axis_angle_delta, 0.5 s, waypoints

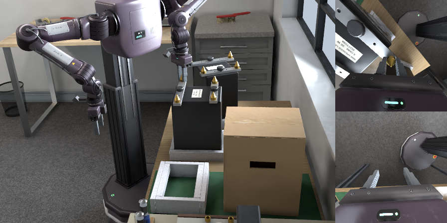R 179 -369 890, 0 1 -100, -63 77 0, 70. L 321 47 1029, 0 0 -100, -98 20 0, 25. Base. Camera 1604 -1284 1790, -65 61 -45, 71 70 -7

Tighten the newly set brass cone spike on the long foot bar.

left position: 0.0 0.1 0.0; rotation: 0.00 0.00 -1.00 44.2; gripper: 1.6
base: 0.0 0.0 0.0
